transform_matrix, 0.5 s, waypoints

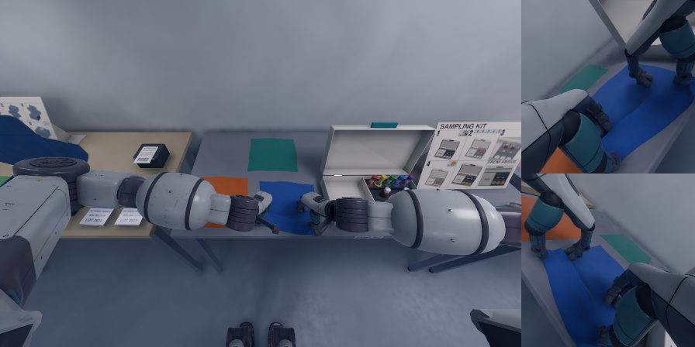R 451 -185 23, 0 0 -100, 94 35 0, 44, tips 21 26 153, 30 90 155, 6 90 155. L 455 -7 23, 0 1 -100, -94 34 1, 44, tips 22 -26 153, 30 -90 155, 5 -90 154. Base. Head 0 50. Camera 133 0 672, 64 0 -77, 0 -100 0
right matrix: -0.349 0.937 0.000 0.451 0.937 0.349 0.002 -0.185 0.002 0.001 -1.000 0.023; gripper: 0.044; thumb: 0.021 0.026 0.153; index: 0.030 0.090 0.155; middle: 0.006 0.090 0.155
left matrix: -0.337 -0.941 -0.004 0.455 -0.941 0.337 0.008 -0.007 -0.006 0.006 -1.000 0.023; gripper: 0.044; thumb: 0.022 -0.026 0.153; index: 0.030 -0.090 0.155; middle: 0.005 -0.090 0.154
base: 0.000 0.000 0.000
head: 0.000 0.873

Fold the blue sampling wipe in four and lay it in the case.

right matrix: -0.349 0.937 -0.004 0.453 0.937 0.349 0.002 -0.185 0.003 -0.003 -1.000 0.044; thumb: 0.021 0.026 0.154; index: 0.031 0.090 0.155
left matrix: -0.337 -0.941 -0.004 0.457 -0.941 0.337 0.008 -0.007 -0.006 0.006 -1.000 0.045; thumb: 0.022 -0.025 0.153
head: -0.002 0.873
